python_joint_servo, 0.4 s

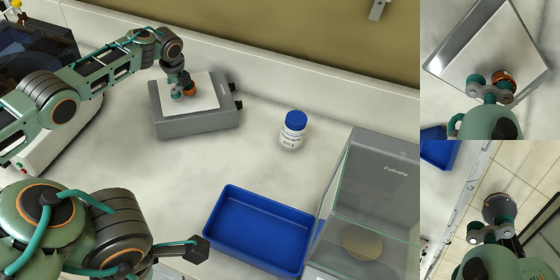R joints 142 -2 63 92 58 -51 7, 458 32 338, 0 0 -100, 0 -100 0, 40. L joints 97 32 -10 19 -14 -63 95, 692 628 138, 19 11 -98, 90 39 22, 0. Torso joints 767. Camera 500 -148 859, 22 60 -77, 94 -35 -1
right.servo_j([2.482, -0.038, 1.105, 1.612, 1.011, -0.890, 0.120])
right.gripper.move(0.040)
left.servo_j([1.694, 0.557, -0.173, 0.340, -0.249, -1.102, 1.659])
left.gripper.move(0.000)
torso.move(0.767)

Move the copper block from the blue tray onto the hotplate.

right.servo_j([2.482, -0.035, 1.106, 1.615, 1.011, -0.889, 0.121])
left.servo_j([1.688, 0.565, -0.167, 0.329, -0.242, -1.153, 1.649])
